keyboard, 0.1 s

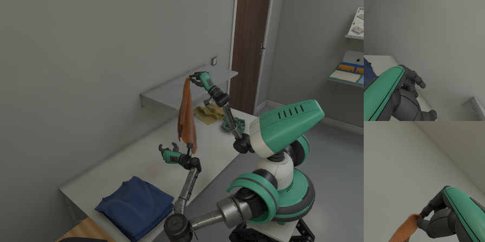R 42 554 1340, -72 15 68, -10 -99 10, 0, tips 16 40 124, 17 53 126, 6 45 63, -10 43 56, -22 42 51. L -94 832 1096, -21 9 97, 98 0 21, 32, tips 15 -14 124, 15 -79 125, 6 -43 74, -10 -40 66, -21 -39 59. Base. Camera 1170, -1 53 85, 100 2 0

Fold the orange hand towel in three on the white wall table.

R> a5 s7 L> a6 s8 B 0 -8 -0.1
